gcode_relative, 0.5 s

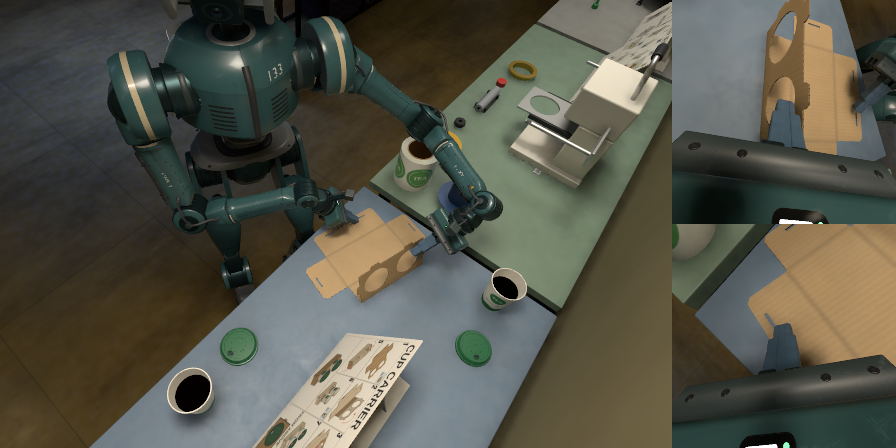R 267 226 797, 15 67 -73, 98 -22 0, 0. L 460 309 875, -7 -69 -72, -99 -6 16, 0. Base. Camera 824 -141 1769, -48 27 -83, 40 92 6

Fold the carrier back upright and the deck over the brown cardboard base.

T2 G91 G1 X-43.8 Y-42.4 Z-22.0 A5.2 B-1.0 C5.6 S0.4
